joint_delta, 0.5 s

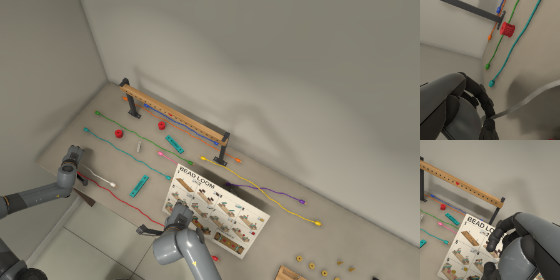R joints 101 72 -57 102 -88 83 -119, 507 -57 397, 2 25 -97, 100 1 2, 6, tips 17 30 107, 25 62 109, 6 44 75, -13 40 67. L joints 47 99 -79 109 20 -54 69, 555 554 58, 0 58 -82, -97 -21 -15, 0, tips 17 -36 108, 24 -51 109, 6 -44 67, -13 -40 59. Torso joints 550. Base. Camera 321 -226 1465, 42 18 -89, 51 -86 7

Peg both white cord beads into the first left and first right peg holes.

R496499500504499493510501t500500500i500500500m500500499r500500501 L502535520523471569505500t501490495i499508495m500499496r500499498 B500500500
